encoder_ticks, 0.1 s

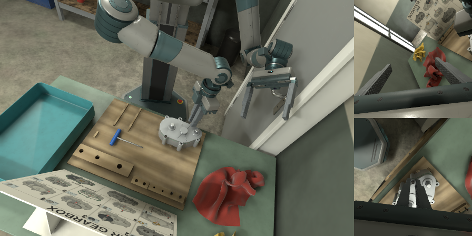R joints 79 -3 -107 83 -105 78 -14, 553 107 77, 9 -10 -99, 97 25 6, 15. L joints 8 27 4 128 38 -64 132, 643 289 268, 88 -32 -36, -48 -55 -68, 128. Torso joints 814. Base. Camera 1041 -102 757, -58 17 -79, 4 98 18
2950,2019,833,2997,855,2939,1892,15,2137,2353,2090,3506,2478,1325,3547,128,814,0,0,2048

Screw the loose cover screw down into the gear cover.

2938,2023,849,2999,842,2952,2075,0,2137,2353,2090,3506,2478,1325,3547,128,814,0,0,2048
